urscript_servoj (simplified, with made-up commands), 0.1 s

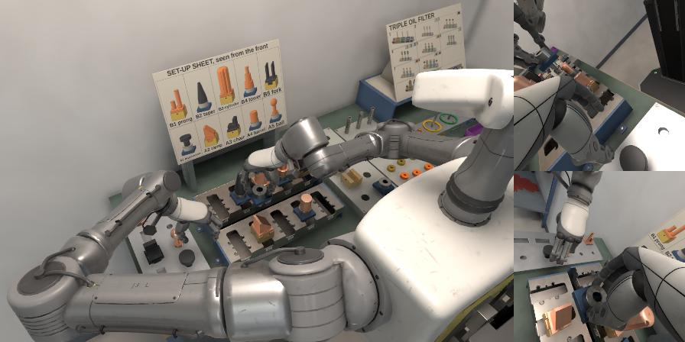R joints 54 25 -62 129 33 -92 57, 495 72 222, 0 -1 -100, 77 64 0, 31, tips 15 27 134, 26 74 135, 7 73 135, -11 46 60. L joints 51 69 -65 111 112 -60 -68, 510 258 110, 0 0 -100, 31 95 0, 60, tips 12 -13 134, 25 -89 136, 6 -89 136, -11 -43 71. Torso joints 867. Base. Camera -81 415 975, 61 -35 -71, -50 -86 0
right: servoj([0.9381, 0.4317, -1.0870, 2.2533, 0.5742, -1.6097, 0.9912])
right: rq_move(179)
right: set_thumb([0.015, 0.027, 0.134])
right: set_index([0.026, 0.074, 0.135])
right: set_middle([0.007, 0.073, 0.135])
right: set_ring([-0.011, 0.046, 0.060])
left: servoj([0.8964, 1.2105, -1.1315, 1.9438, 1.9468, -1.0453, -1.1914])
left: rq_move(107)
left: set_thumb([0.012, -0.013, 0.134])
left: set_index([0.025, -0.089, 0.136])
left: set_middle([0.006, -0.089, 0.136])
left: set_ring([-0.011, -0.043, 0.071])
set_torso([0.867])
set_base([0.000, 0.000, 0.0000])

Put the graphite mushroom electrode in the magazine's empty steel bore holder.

right: servoj([0.9425, 0.3143, -1.1634, 2.1569, 0.4895, -1.5968, 1.0259])
right: rq_move(216)
right: set_thumb([0.017, 0.057, 0.124])
right: set_index([0.024, 0.058, 0.130])
right: set_middle([0.006, 0.060, 0.130])
left: servoj([0.8483, 1.2536, -1.1263, 1.9449, 1.9251, -0.9565, -1.1209])
left: set_thumb([0.013, -0.013, 0.134])
left: set_index([0.026, -0.089, 0.136])
left: set_middle([0.007, -0.089, 0.136])
left: set_ring([-0.011, -0.044, 0.071])
set_base([0.000, 0.000, -0.0003])
